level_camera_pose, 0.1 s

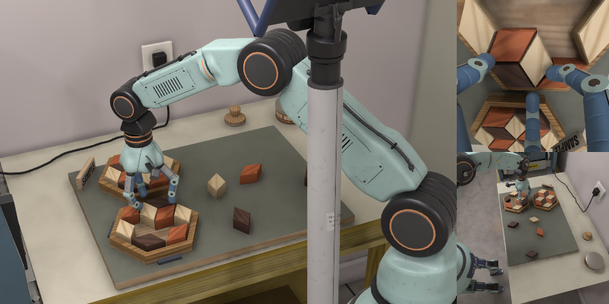R -192 1027 1359, 4 100 -2, -99 4 9, 56, tips 0 -56 147, 23 13 147, -22 12 147. Base. Camera 1111, -1 55 83, 100 1 0
R452757590504600498401504509056t500500500i500500500m500500500 B500500500

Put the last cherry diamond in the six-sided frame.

R461755596504600499401504512055t500501500i499500499m501500500
